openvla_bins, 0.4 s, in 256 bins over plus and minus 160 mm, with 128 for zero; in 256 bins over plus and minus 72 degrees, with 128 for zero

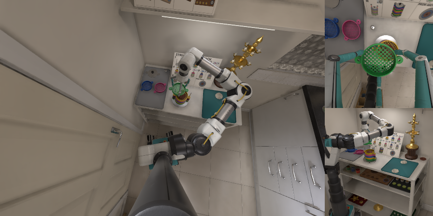R 135 -159 885, 0 33 94, 81 56 -19, 104, tips 0 -58 199, 50 30 200, -51 31 200. Base. Camera 1014, 0 -33 -94

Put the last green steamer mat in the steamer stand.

146 131 136 128 130 133 131 128 128 128 128 128 128 128 128 128 128 128 128
